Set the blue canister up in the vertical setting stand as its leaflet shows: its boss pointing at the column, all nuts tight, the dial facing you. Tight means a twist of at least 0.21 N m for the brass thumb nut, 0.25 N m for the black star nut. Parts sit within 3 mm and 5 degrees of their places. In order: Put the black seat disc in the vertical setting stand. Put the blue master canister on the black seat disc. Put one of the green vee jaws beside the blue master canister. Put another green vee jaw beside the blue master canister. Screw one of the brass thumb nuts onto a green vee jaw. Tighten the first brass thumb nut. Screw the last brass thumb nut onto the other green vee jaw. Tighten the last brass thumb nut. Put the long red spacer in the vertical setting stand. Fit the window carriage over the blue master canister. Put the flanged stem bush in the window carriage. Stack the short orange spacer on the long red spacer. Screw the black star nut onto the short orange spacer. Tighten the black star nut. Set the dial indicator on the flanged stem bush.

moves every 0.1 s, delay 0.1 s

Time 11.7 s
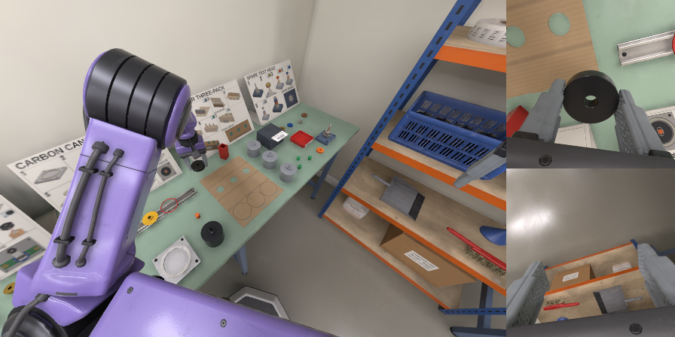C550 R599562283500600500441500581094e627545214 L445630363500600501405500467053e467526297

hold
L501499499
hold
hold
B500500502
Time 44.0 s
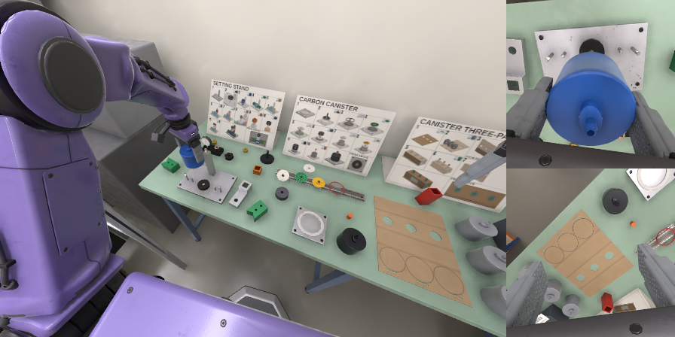C550 R599562283500600500441500581094e627545214 L445613360500600500420500560077e452514288

L499559500
L499555499
L499543499
L499530499
L500516499
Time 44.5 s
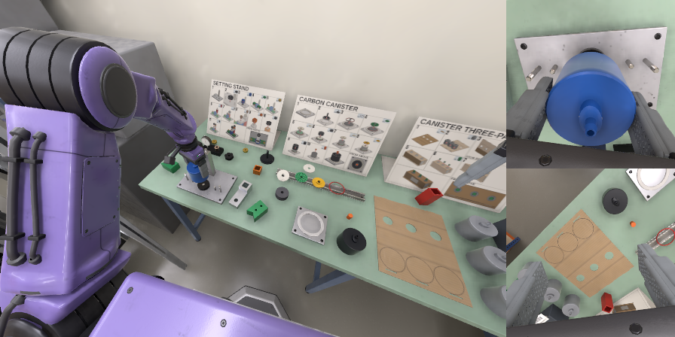C550 R599562283500600500441500581094e627545214 L444634360500600500420500560077e451522298

L500507499
L500502500
hold
hold
L500506500
L500514500
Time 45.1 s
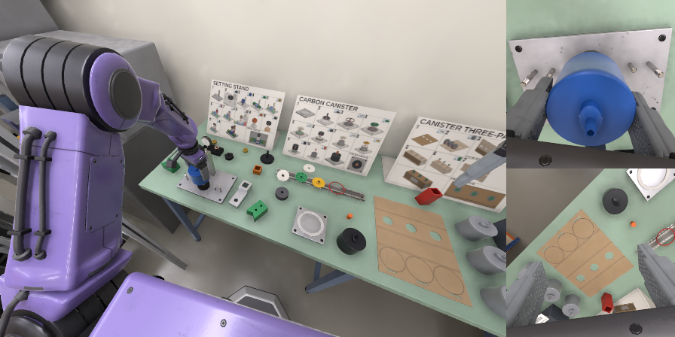C550 R599562283500600500441500581094e627545214 L444637360500600500420500560077e451524300

L500523501e505513512
L500527501500500501500e505516514
L500525501e504515512
L500518501e501511509
L500510500e500506505
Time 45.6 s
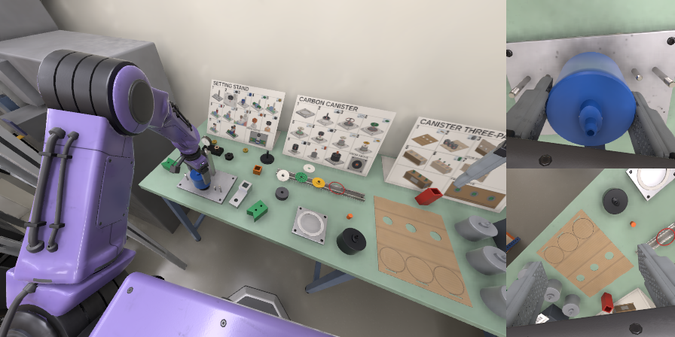C550 R599562283500600500441500581094e627545214 L444646360500600500420500560077e452528304

Le500502502
hold
hold
hold
L500501500500500500513
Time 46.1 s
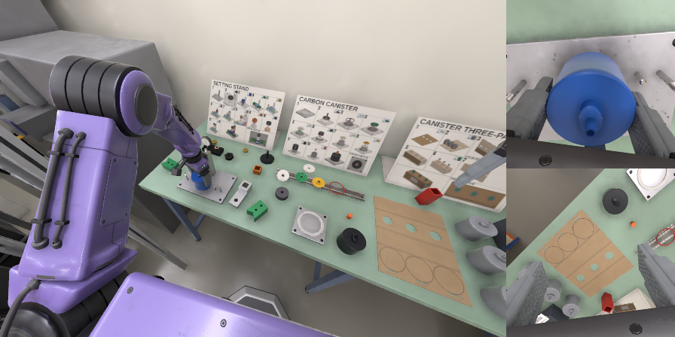C550 R599562283500600500441500581094e627545214 L444648361500600500420500560077e452530306

hold
hold
hold
L500498500
L500492500
L500483500
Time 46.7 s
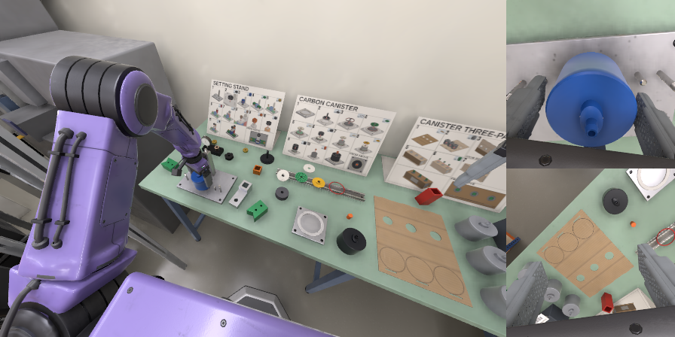C550 R599562283500600500441500581094e627545214 L444648361500600500420500560090e452530306

L502467498
L508455495499501500500
L525455487499503500500
L542464478499505500500
L557478471500506500500e529482468
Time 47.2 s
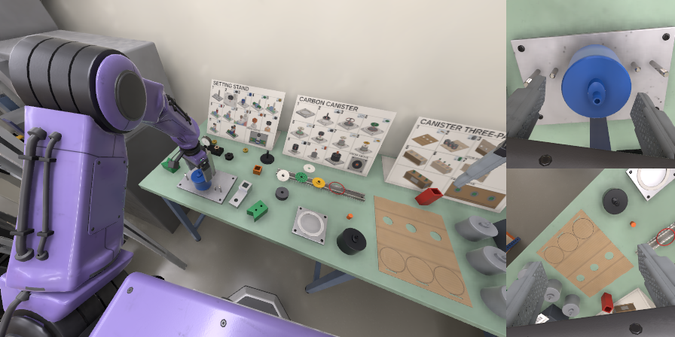C550 R599562283500600500441500581094e627545214 L446638360500600500421500561090e453523299

L564490467500506500500e533488470
L567499465499507499500
L567504465499507499500e522495479
L567505465499507499500e513495485
L567506464499507499500e506496490
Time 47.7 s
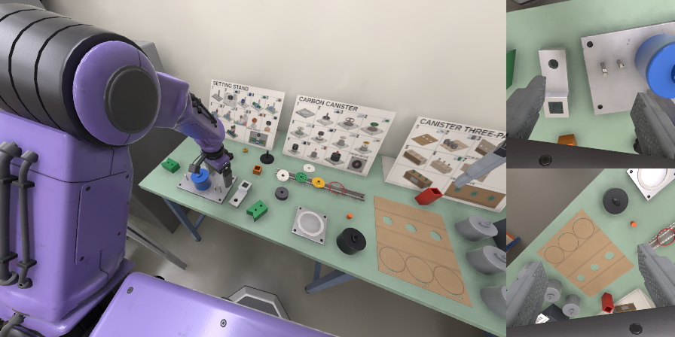C550 R599562283500600500441500581094e627545214 L471631347500600500427500568090e464517287

L568508465500507499500e504499496
L566513465500507499500e505504503
L559523470500506499500e508511512
L548532475500505499500e512518519
L532534484e510520521
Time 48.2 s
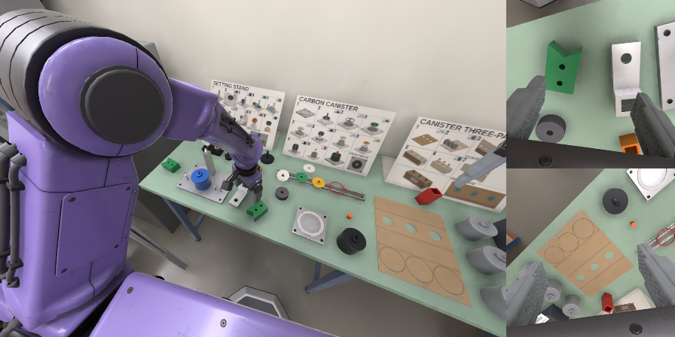C550 R599562283500600500441500581094e627545214 L497635334500600500433500574090e468518286

L517530492e507517518
L506519497
hold
hold
hold
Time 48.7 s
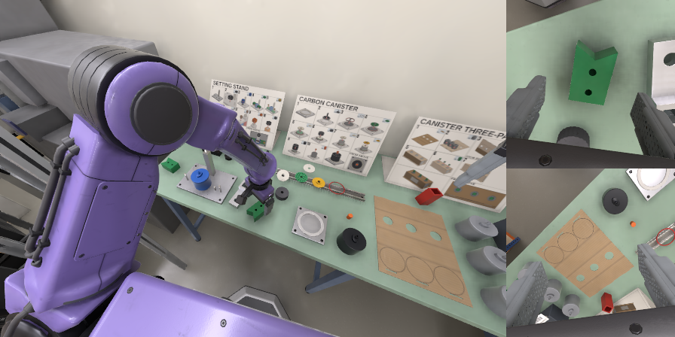C550 R599562283500600500441500581094e627545214 L505645329500600500435500576090e471523291

hold
L500501500
L500503500500500500478
L500507500
L500514500
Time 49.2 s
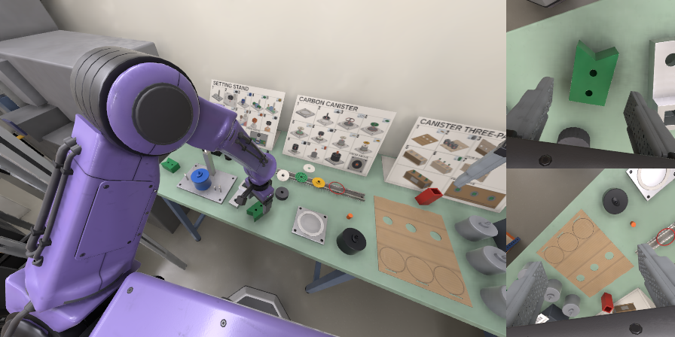C550 R599562283500600500441500581094e627545214 L505646329501600500435500576075e471524292

L500523501500501501500
L500529501
L500532501e508521517
L500529500e504519516
L500523500e503516513
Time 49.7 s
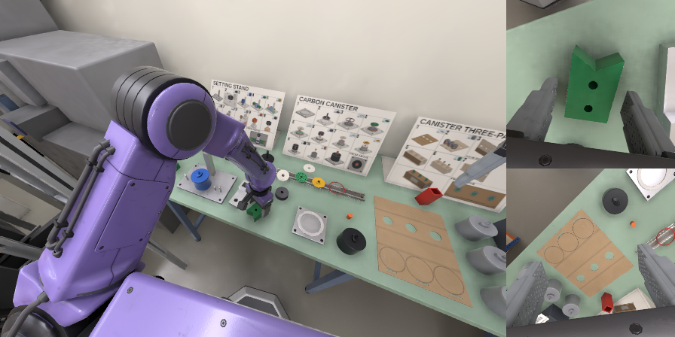C550 R599562283500600500441500581094e627545214 L505656330499600500436500577068e474529296

L500515499
L500508500
hold
hold
hold
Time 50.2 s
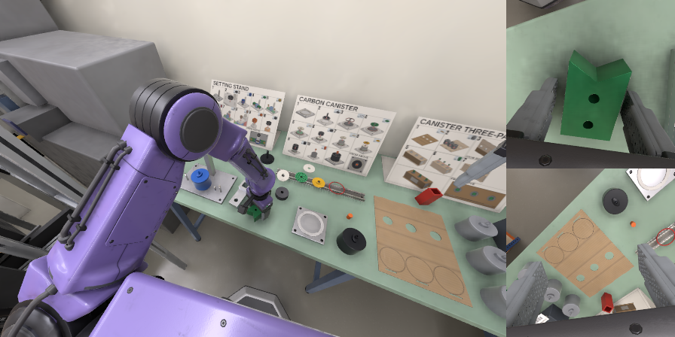C550 R599562283500600500441500581094e627545214 L505661330500600500436500577068e475534299

hold
L500500500500500500470
hold
hold
hold
L500498500
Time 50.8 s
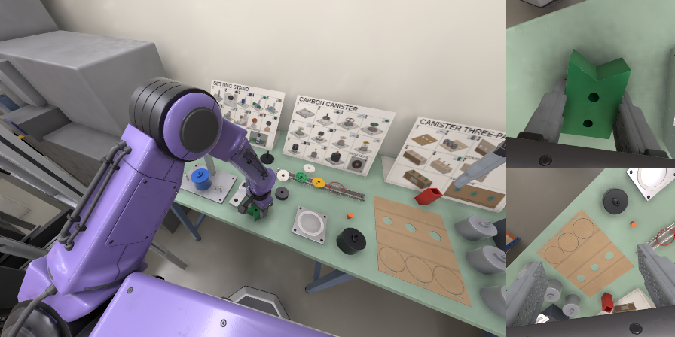C550 R599562283500600500441500581094e627545215 L506661330500600500436499577048e476534299

L500491500
L498476501499499500500
L496458502499497500500
L489444504500492500500
L479438509500485500500
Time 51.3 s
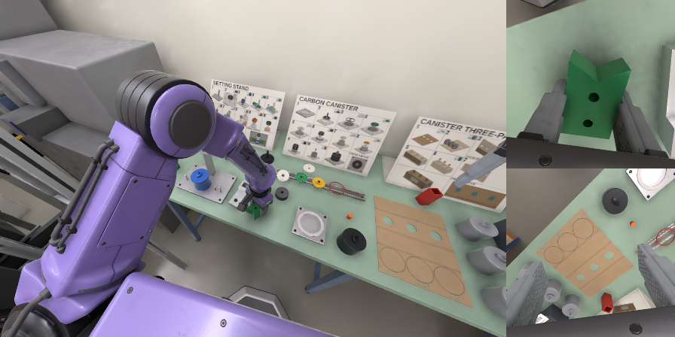C550 R599562283500600500441500581094e627545214 L505655330500600500435500576048e473530296

L466443515500476500500
L453456522499466500500
L444470527499459500500
L439479530500455500500
L436483530500454500500
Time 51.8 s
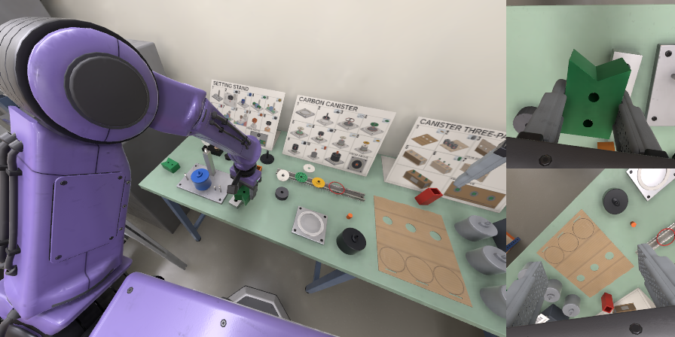C550 R599562283500600500441500581094e627545214 L492635336500600499413500550048e461518290

L435485529500453500500
L436485530500453500500
L436485530500453501500
L436486530500453501500
L436486530500454501500
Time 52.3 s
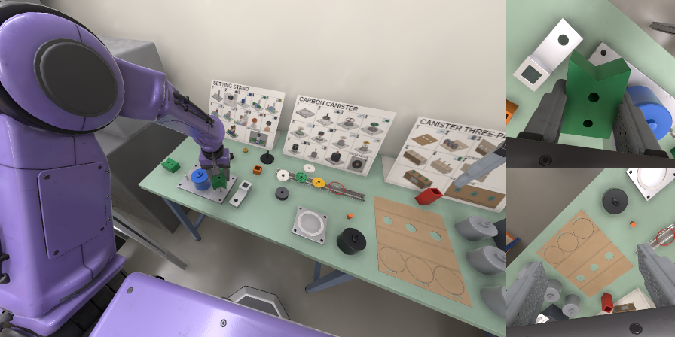C550 R599562283500600500441500581094e627545214 L466629349501600499401501487048e454516290

L436486530500454501500
L436485530500454501500
L436491530500454501500
L437499529501454501500
L445515525501460501500
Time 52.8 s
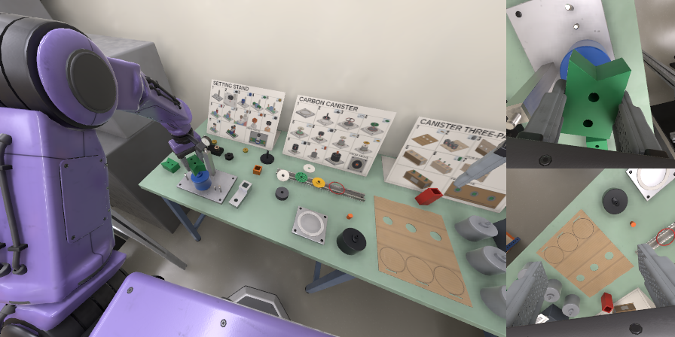C550 R599562283500600500441500581094e627545214 L441624361500600499429500430048e449518294

L459534519501470501500
L474543512501482501500
L487540505500491500500
L496527502
L500514500
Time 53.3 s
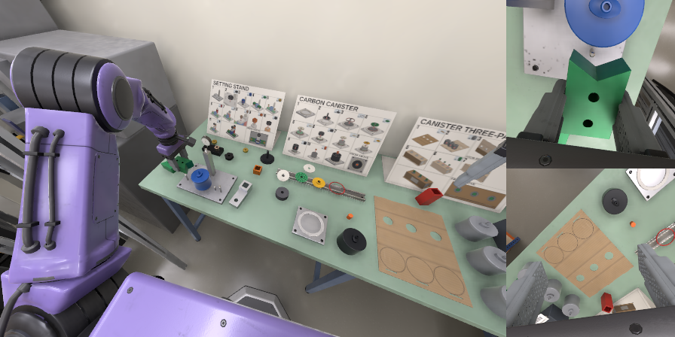C550 R599562283500600500441500581094e627545214 L425635368500600499462499408048e445528305

hold
hold
hold
hold
L503503498
L506507497501501501500
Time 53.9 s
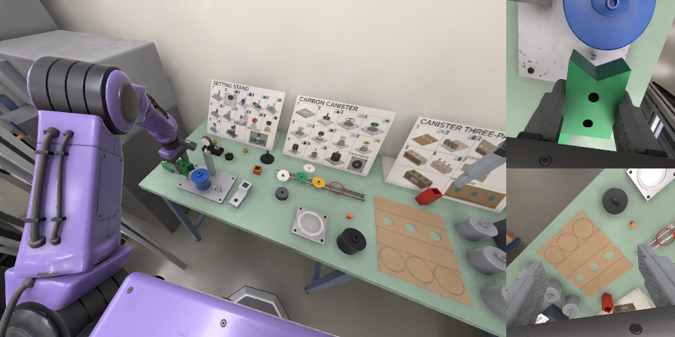C550 R599562283500600500441500581094e627545214 L425639368500600499462499407048e444530307

L508512496
L507514497
L505514498
L503513499
L501515499
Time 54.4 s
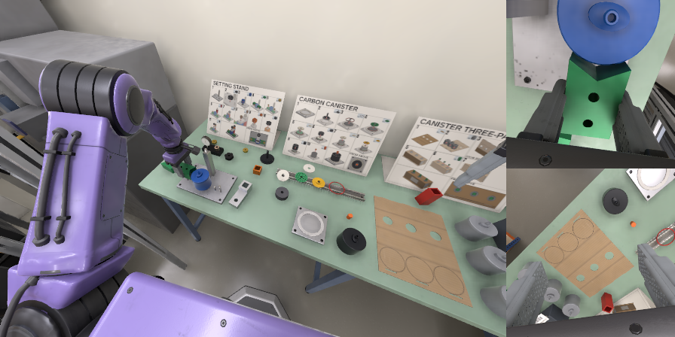C550 R599562283500600500441500581094e627545214 L427644367499600500462500408048e445532308

L500519500
L500525499
L500528500
L500525500
L500518500
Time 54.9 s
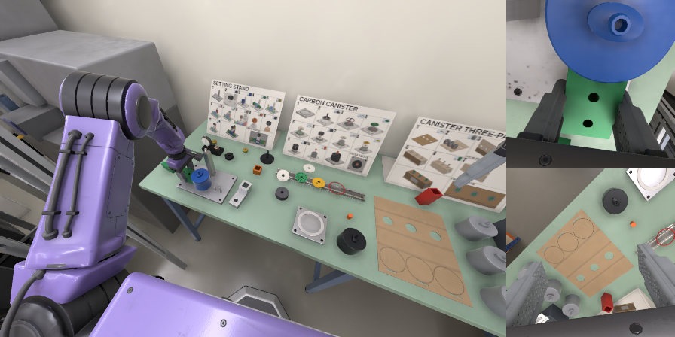C550 R599562283500600500441500581094e627545214 L427652367499600500462500408048e445537311

L500510500
hold
hold
hold
hold
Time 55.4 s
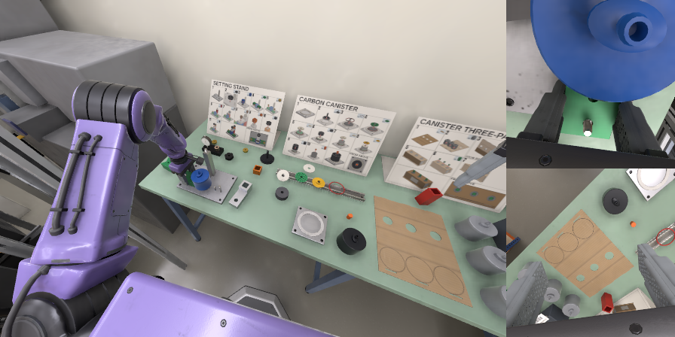C550 R599562283500600500441500581094e627545214 L427657368500600500462500408048e444540314

L500501499500500500520
hold
hold
hold
L500499500
L500493500
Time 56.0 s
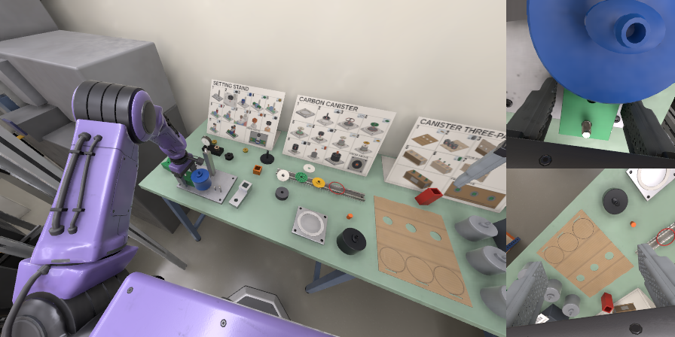C550 R599562283500600500441500581094e627545214 L427657367500600500462500408068e444540313

L499484501
L496468503
L490456507500501500500
L477456518501504500500
L462465530500506500500
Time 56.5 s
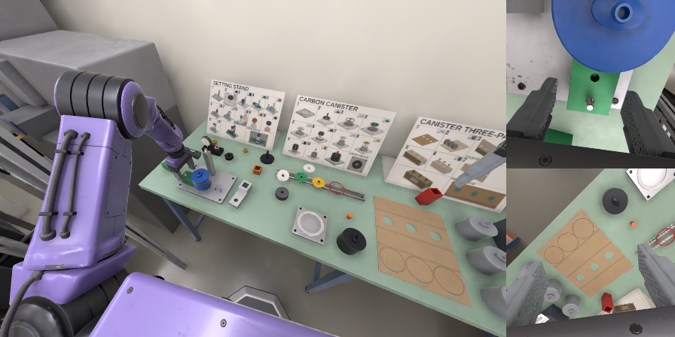C550 R599562283500600500441500581094e627545214 L425647369500600500461500408068e444535311

L449479539500508500500
L443491544500509500500
L442502544500509500500
L448509540500508500500
L462515528
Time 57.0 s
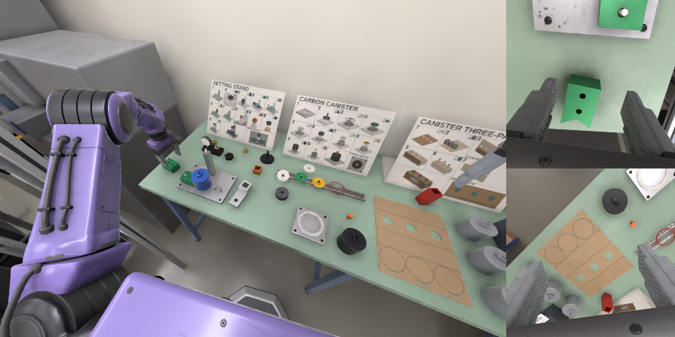C550 R599562283500600500441500581094e627545214 L406641384500600500451500413068e432543314

L478518515501503501500
L491514506
L498508502
L500503501
hold
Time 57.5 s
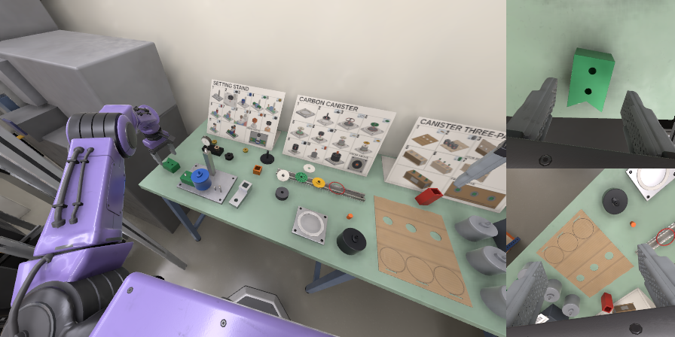C550 R599562283500600500441500581094e627545214 L398646390500600500448500415068e425556318

hold
hold
L500507500
L501515500
L501527500
L500535501
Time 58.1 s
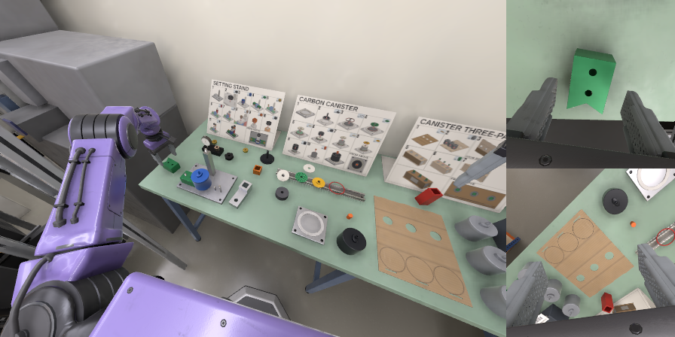C550 R599562283500600500441500581094e627545214 L398648390500600500448500415068e425557319

L500536500
L500530500500500499500
L500519500
hold
L500503500500500500500
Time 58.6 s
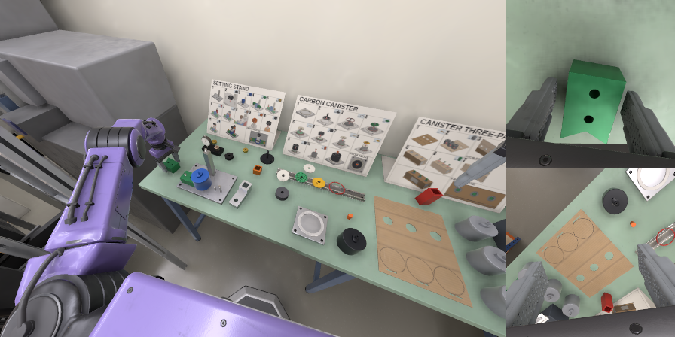C550 R599562283500600500441500581094e627545214 L398659390500600500448500415068e425566320

hold
hold
hold
L500500500500500500470
hold
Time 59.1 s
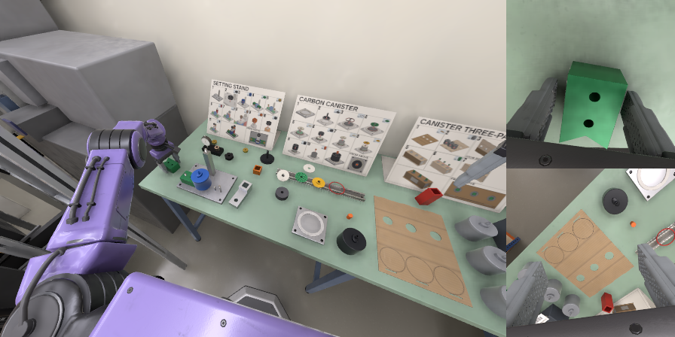C550 R599562283500600500441500581094e627545214 L398661390500600500448500415068e424567320

hold
hold
L500498500
L500491500
L500477500
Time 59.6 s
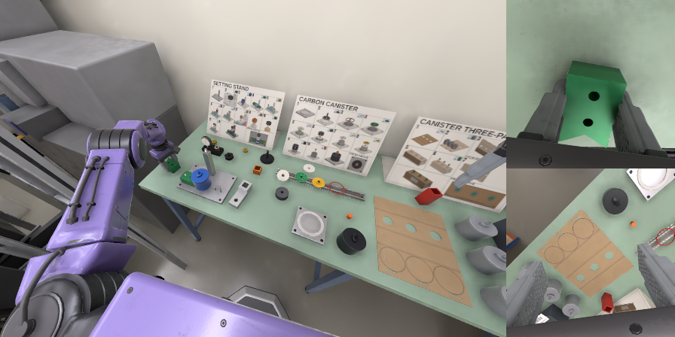C550 R599562283500600500441500581094e627545214 L398661390500600500448500415048e425567320

L501459500
L504445496
L508435490
L516437480500499500500e516439481
L525444468499498500500
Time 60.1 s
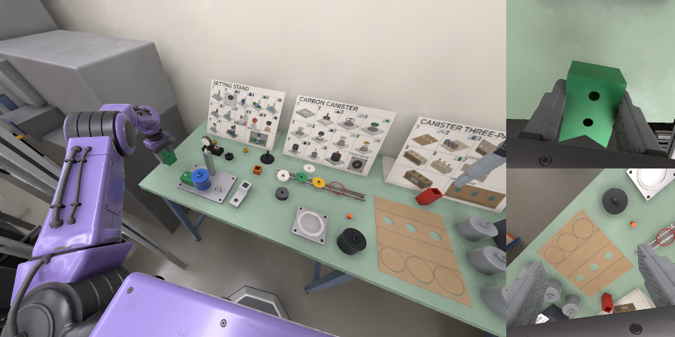C550 R599562283500600500441500581094e627545214 L400643388500600501448501415048e426554318

L534458457499496500500
L540472449499496501500
L545483446499496501500
L550490447499496500500
L555493452499495500500
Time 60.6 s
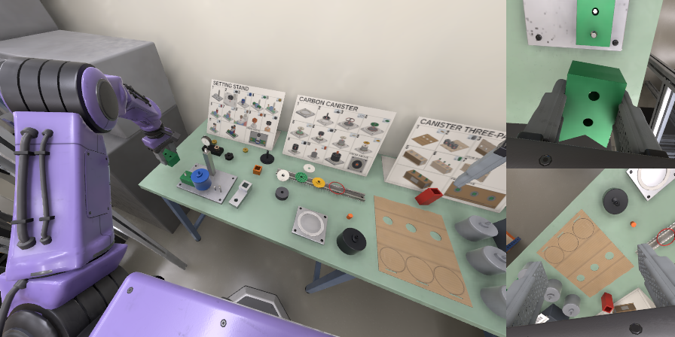C550 R599562283500600500441500581094e627545214 L414630371500600501452500412048e436530306

L560495458499495500500
L564495466499495500500
L568495473499496500500
L570497480500496500500
L572501484500496500500
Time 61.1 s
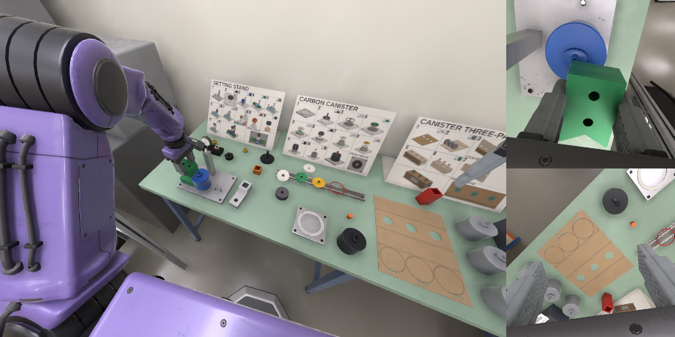C550 R599562283500600500441500581094e627545214 L439628357499600500458500409048e452519295

L567510488500496500500
L558523490
L542530493500498499500
L525530496
L511522498500499499500
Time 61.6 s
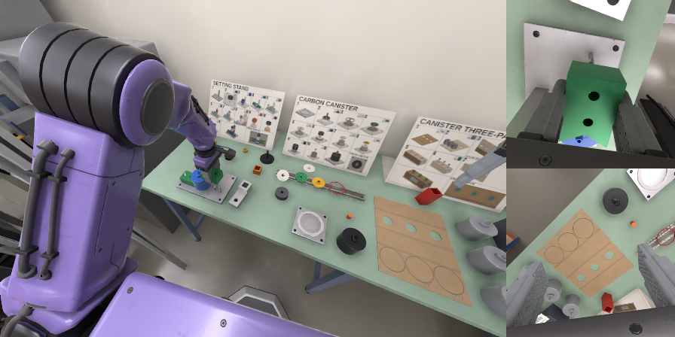C550 R599562283500600500441500581094e627545214 L462634353499600500461500408048e465521292

L503512499
hold
hold
hold
hold
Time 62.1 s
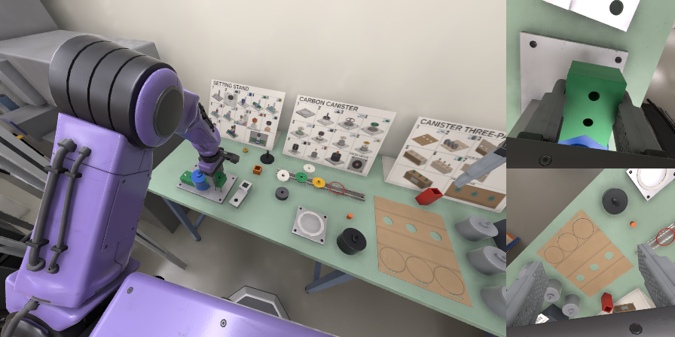C550 R599562283500600500441500581094e627545214 L464639353500600500462500407048e467523294

L497504501
L494508502
L492512502
L492514502
L495514501
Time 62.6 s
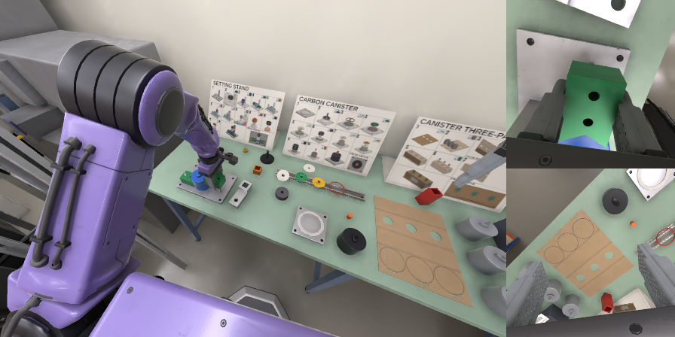C550 R599562283500600500441500581094e627545214 L462642353500600500462500407048e466525296

L497513500
L499515500
L500519500
L500525500
L500528500
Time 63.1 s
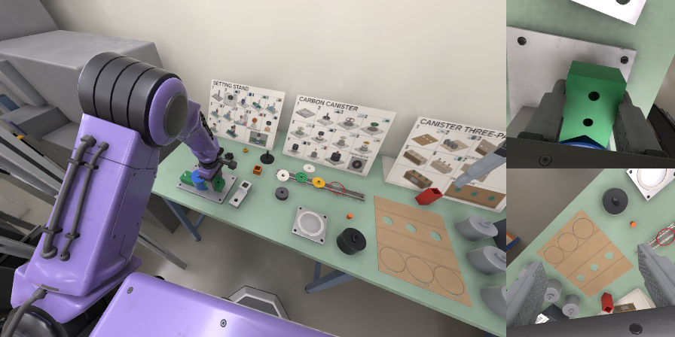C550 R599562283500600500441500581094e627545214 L461649353500600500462500407048e465528300

L500525500
L500519499
hold
L500504499
hold
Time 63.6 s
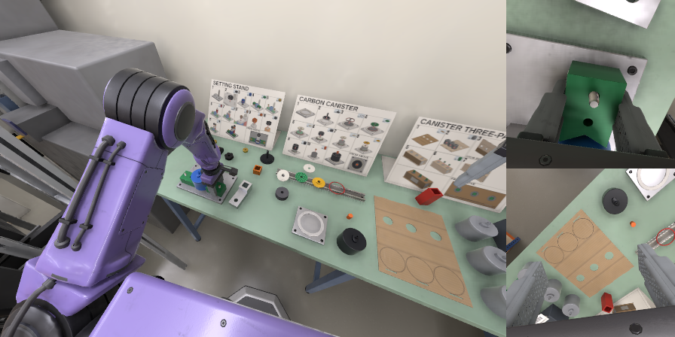C550 R599562283500600500441500581094e627545214 L461657353500600500462500407048e465534304

hold
hold
L500502500500500500511
hold
hold
hold
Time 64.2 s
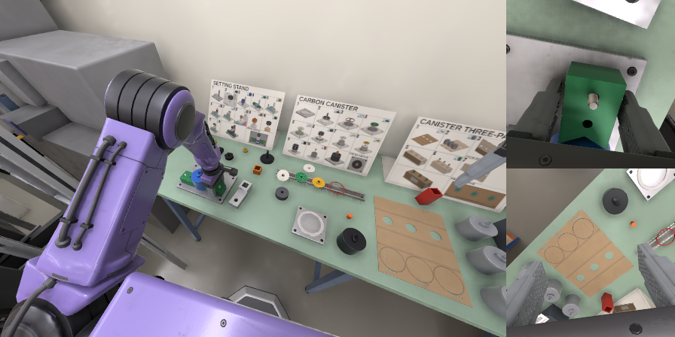C550 R599562283500600500441500581094e627545214 L461657353500600500462500407059e465534305

L500496500
L500489500
L500476500
L500460500
L500447500
L500440499
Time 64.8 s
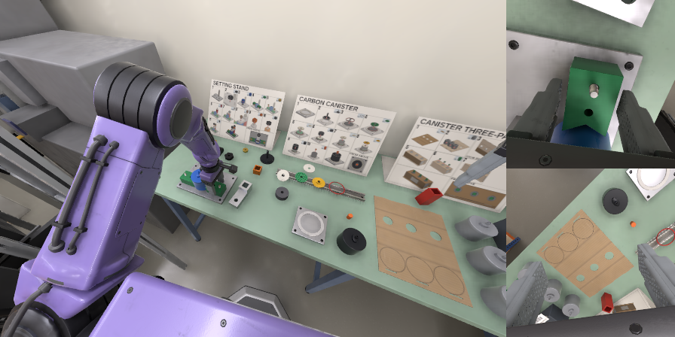C550 R599562283500600500441500581094e627545214 L461653353500600500462500407059e465530302

L500444499
L499456499
L499472500
L499485500
hold
